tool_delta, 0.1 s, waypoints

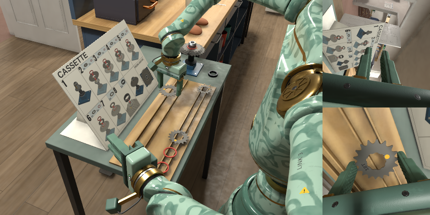R 40 662 900, 0 100 0, -80 0 60, 74. L -107 505 470, -62 1 79, 0 -100 1, 17. Base. Camera 734, 1 64 77, 100 -1 0

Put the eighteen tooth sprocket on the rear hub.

R465505484500500540497 L500500500 B500500500
